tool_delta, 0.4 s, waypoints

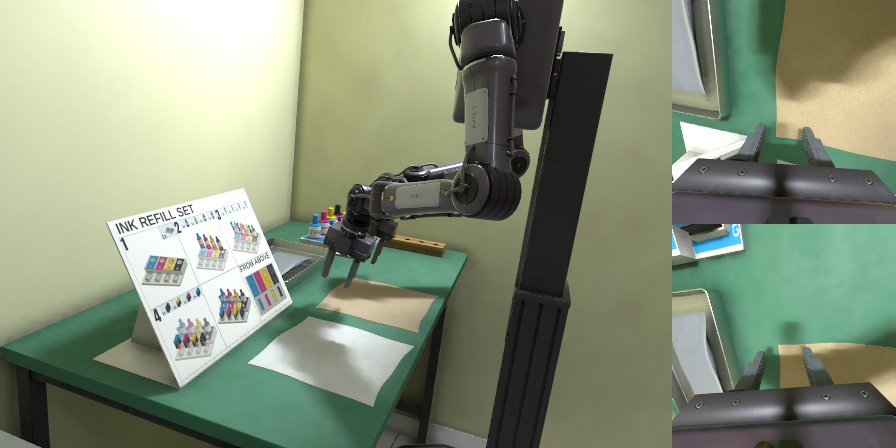R 118 428 1359, -23 97 9, 90 24 -35, 50. L 40 429 1163, -23 97 9, 90 24 -36, 50. Base. Camera 499, 2 25 97, 100 -9 0

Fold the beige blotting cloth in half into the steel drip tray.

R475595512473501500500 L476595512473500499500 B500500500
